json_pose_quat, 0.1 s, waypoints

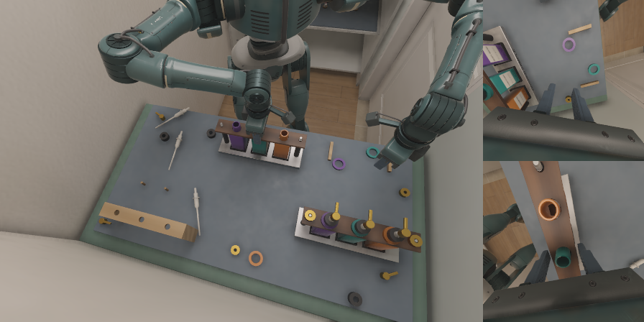R 387 -118 139, -1 1 -100, 91 -41 -1, 54. L 560 180 180, 0 0 -100, -60 80 0, 32. Base. Camera 756 -176 783, -40 -2 -91, 16 98 -9
{"right": {"position": [0.387, -0.118, 0.139], "rotation": [0.005, -0.840, -0.542, 0.000], "gripper": 0.054}, "left": {"position": [0.560, 0.180, 0.180], "rotation": [0.000, -0.314, 0.949, 0.002], "gripper": 0.032}, "base": [0.000, 0.000, 0.000]}

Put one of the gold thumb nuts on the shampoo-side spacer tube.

{"right": {"position": [0.387, -0.118, 0.144], "rotation": [0.003, -0.840, -0.542, -0.001]}, "left": {"position": [0.562, 0.184, 0.177]}, "base": [0.000, -0.001, 0.001]}
